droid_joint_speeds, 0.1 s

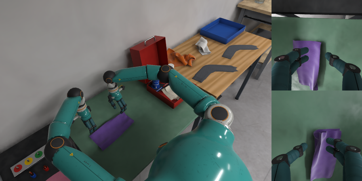R joints 112 38 -88 62 -72 88 36, 575 -91 68, -17 0 -99, -97 -17 17, 46, tips 0 -32 146, 12 31 147, -12 31 146. L joints 111 43 -85 65 -73 91 46, 571 117 84, -18 0 -98, 98 0 -18, 40, tips 0 29 146, 12 -28 147, -12 -28 147. Torso joints 425. Base. Camera -43 319 948, 53 -48 -70, -69 -73 -2

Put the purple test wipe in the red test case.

[0.07, 0.01, 0.09, 0.28, -0.14, 0.00, -0.89, 0.64, 0.000, 0.000, 0.000, 0.000, 0.000, 0.000, 0.000, 0.000, 0.000, 0.02, 0.67, 0.08, 0.89, -0.02, -0.13, 0.24, 0.68, 0.000, 0.000, 0.000, 0.000, 0.000, 0.000, 0.000, 0.000, 0.000, -0.001, 0.000, 0.000, 0.00]
